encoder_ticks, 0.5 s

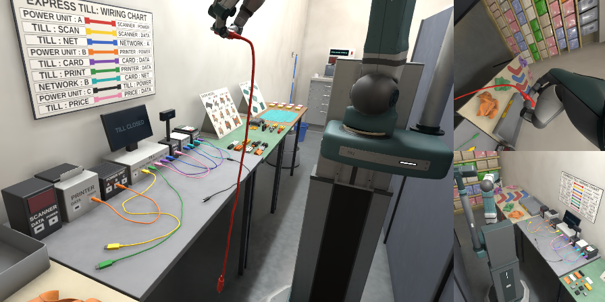R joints 27 -2 105 29 -34, 528 -248 1350, 8 -42 -90, 100 -1 9, 0, tips 18 35 106, 19 55 108, 7 46 62. Torso joints 751. Base. Camera 925 -62 1343, -86 -36 -36, -40 91 5
2358,2025,3239,2380,1661,0,18,35,106,19,55,108,7,46,62,751,0,0,2048

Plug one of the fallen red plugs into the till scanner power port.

2358,2026,3239,2380,1661,0,20,49,99,22,41,98,7,46,62,752,11,0,2048
